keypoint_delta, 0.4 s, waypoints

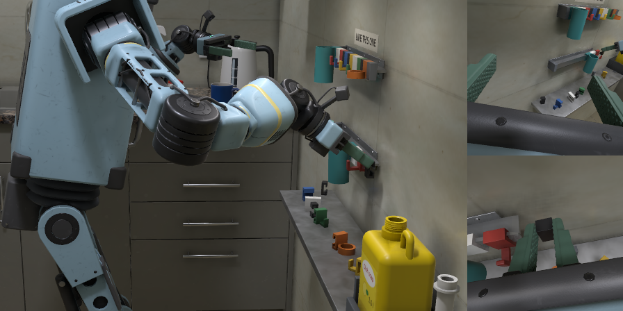R 279 362 1360, 81 58 6, 8 -1 -100, 19. L 24 203 1990, 81 7 -59, -59 9 -80, 110. Base. Camera 572, 0 25 97, 100 -2 0

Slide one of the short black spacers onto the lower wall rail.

R499500507502499482499499519 L500500500 B500500500
